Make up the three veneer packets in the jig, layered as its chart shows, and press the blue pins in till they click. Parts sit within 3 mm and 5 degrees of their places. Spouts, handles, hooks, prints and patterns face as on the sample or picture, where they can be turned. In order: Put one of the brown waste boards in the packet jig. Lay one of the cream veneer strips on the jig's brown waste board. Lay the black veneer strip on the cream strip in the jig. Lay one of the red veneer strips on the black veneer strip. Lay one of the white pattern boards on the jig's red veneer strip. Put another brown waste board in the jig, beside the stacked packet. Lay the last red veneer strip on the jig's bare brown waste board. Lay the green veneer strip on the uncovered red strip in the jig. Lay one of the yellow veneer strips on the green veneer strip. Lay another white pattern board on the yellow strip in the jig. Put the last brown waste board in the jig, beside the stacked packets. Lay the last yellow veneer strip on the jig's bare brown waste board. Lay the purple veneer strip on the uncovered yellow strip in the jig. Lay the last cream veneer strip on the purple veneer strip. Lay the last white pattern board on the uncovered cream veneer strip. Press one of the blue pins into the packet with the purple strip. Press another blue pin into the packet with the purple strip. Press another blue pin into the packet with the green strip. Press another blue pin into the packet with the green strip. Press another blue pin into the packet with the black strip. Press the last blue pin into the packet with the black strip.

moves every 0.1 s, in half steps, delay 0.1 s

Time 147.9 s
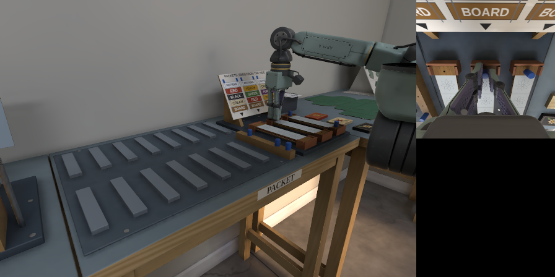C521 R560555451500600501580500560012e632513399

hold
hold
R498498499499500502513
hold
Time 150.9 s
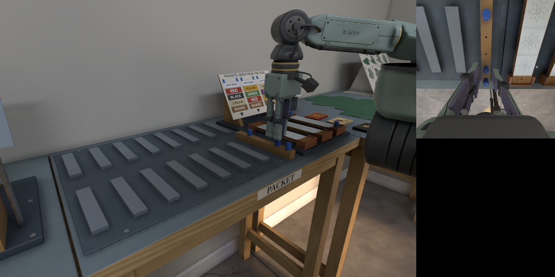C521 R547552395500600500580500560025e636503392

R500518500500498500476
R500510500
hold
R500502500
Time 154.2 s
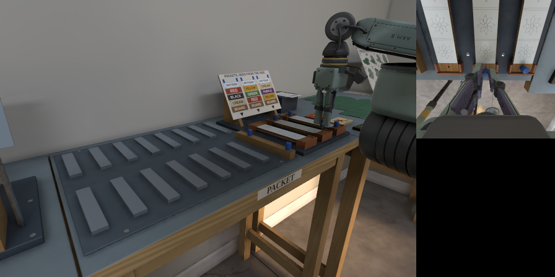C521 R586550416500600500580500560012e658511366

R500518500
R500520500
R500526500
R500526500
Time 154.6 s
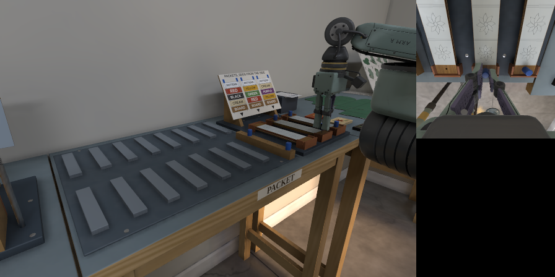C521 R586553416500600500580500560012e658513366

R500526500
R500528500
hold
hold
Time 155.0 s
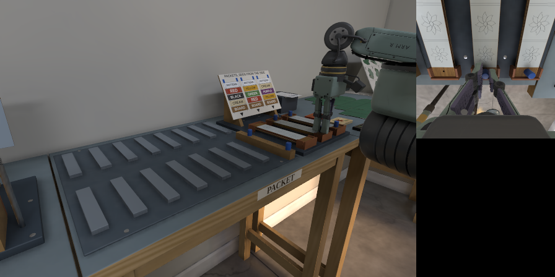C521 R586555416500600501580500560012e659514366

hold
R501506498
R501498498
hold
R501496498
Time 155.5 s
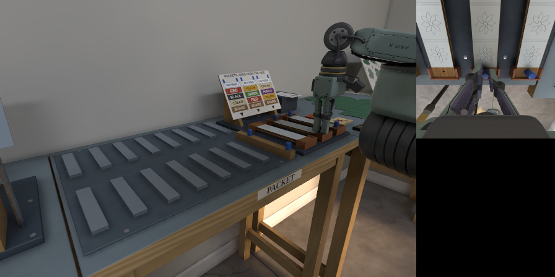C521 R586555416500600500580500560012e659514366

hold
hold
R501498498498500499512
hold
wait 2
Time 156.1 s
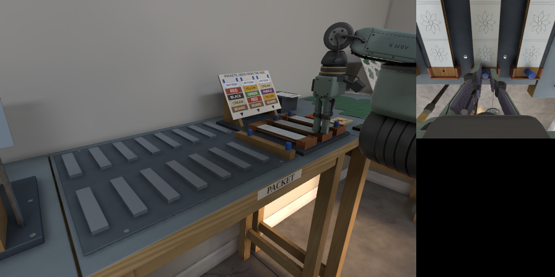C521 R587555416500600500580500560022e659514366

hold
hold
hold
R500484500
R494466501
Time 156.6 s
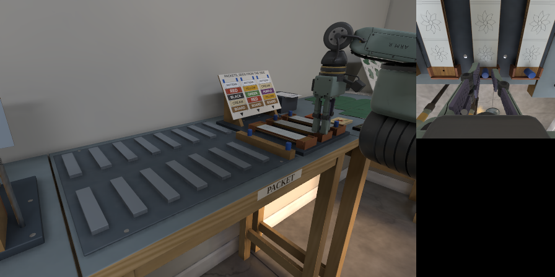C521 R587554416500600499580500560024e658514366

R473460501
R447468498e472462534
R418480499e458458554
R398488498e444458568
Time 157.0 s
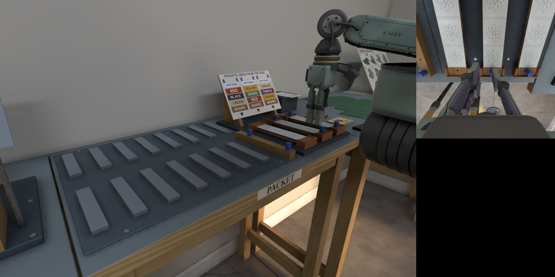C521 R579548416500600500580500560024e655509370

R389496499
R386498499
R388502498
R385504498
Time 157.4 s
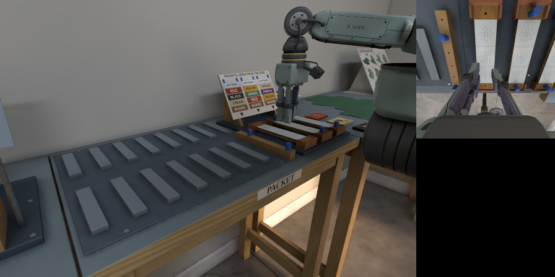C521 R556547416501600499580500560024e642500385

R393510497e418496567
R405514499e422516566
R433518499e449520546
R463518501
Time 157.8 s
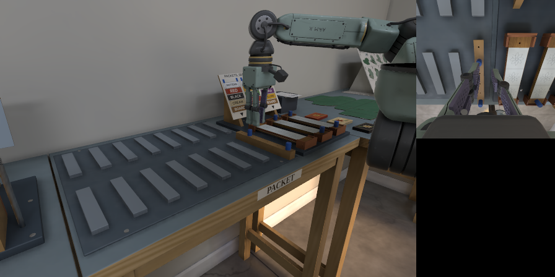C521 R534549416501600499580500560024e624499400

R484514500
hold
hold
hold
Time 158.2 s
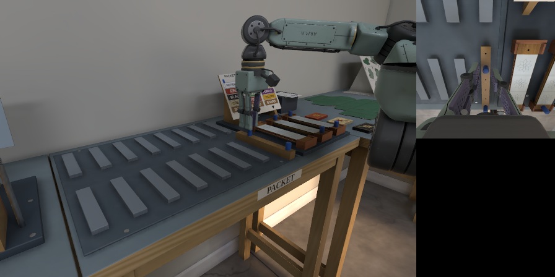C521 R531551416500600500580500560024e620500403

hold
R500514500
R501528498502498501500
R501528498
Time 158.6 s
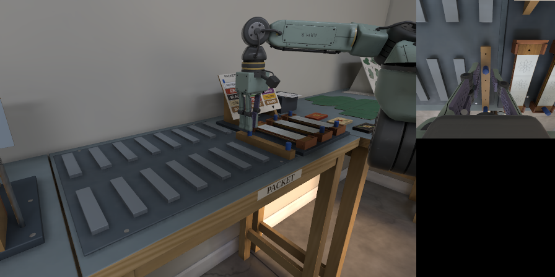C521 R531553416500600500580500560024e620501403

R500518500500500500476
R500510500
hold
hold
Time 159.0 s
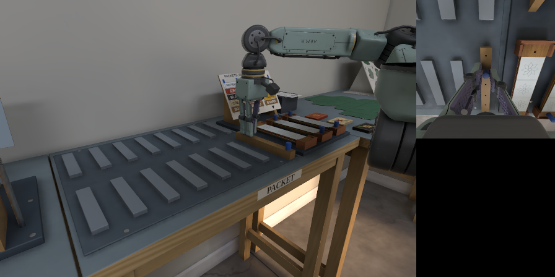C521 R531557415500600500580500561013e621503404

hold
R500488500
R500476500
R500462500
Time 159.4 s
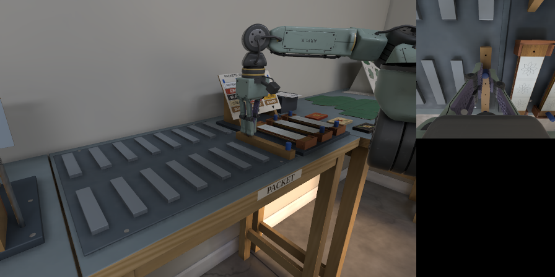C521 R531555415500600500580500561012e621503403

R502456504
R509458520
R519468539
R532482562
